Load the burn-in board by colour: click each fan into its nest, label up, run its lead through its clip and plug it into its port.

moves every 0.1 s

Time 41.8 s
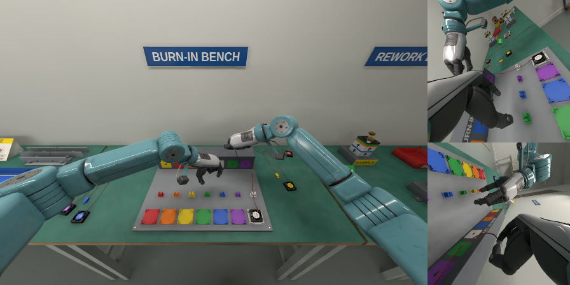C537 R519596362484581557401489486002t518534606i519556607m506545563e589578285 L495608336504600505412506453033t515486624i515420626m506456574e410566290 E500537

R464521485497492501500 L445492501497491500500
R468523487498493501500 L451493501497492500500e465490481
R475527491498495501500 L462495500497494500500
R485531495499497500500 L477496500498496501500
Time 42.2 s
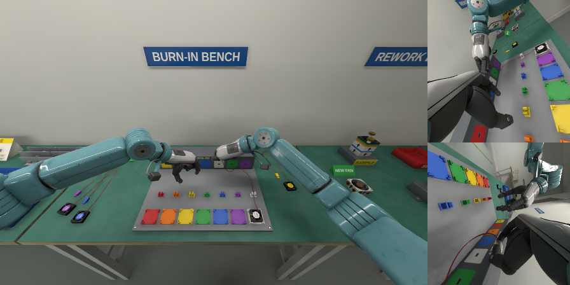C537 R507607358478582552403488478002t518534606i519556607m506545563e582583285 L476606336504600502417504444034t515487624i515420626m506456574e395562282 E500537

R494535499
R499535503 L498499501
R501532505
R500524505 L500500500
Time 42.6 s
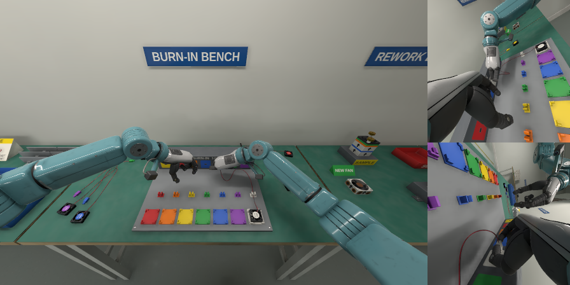C537 R506621359478582552403488477002t518534606i519556607m506545563e578587283 L475605336503600502418503443034t515487624i515420626m506456574e394562281 E500537

R500515504
R500507503
R500503502
hold
